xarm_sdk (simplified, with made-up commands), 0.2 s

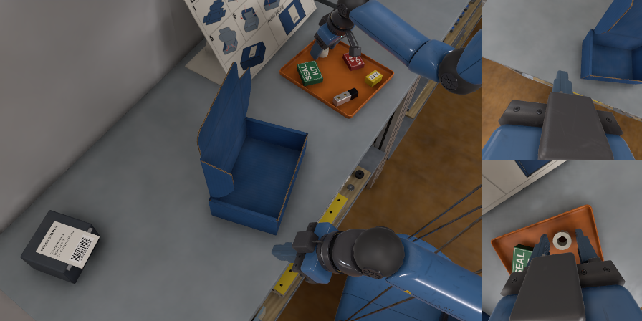R 519 -471 823, 29 -17 -94, -50 -87 0, 54. L 408 208 962, 69 -3 -72, -2 -100 2, 0. Base. Camera 323 530 1818, 23 -48 -85, -92 -38 -4
right.set_servo_cartesian([518.8, -471.3, 822.9, 179.8, -19.7, -29.9])
right.set_gripper_position(484)
left.set_servo_cartesian([408.0, 207.8, 961.8, 178.6, -43.5, -0.1])
left.set_gripper_position(0)
base.move(0.0, 0.0, 0.0)

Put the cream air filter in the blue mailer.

right.set_servo_cartesian([518.9, -471.3, 822.8, 179.8, -19.7, -29.9])
right.set_gripper_position(240)
left.set_servo_cartesian([408.0, 207.8, 961.7, 178.6, -43.5, -0.2])
base.move(0.1, 0.1, 0.0)
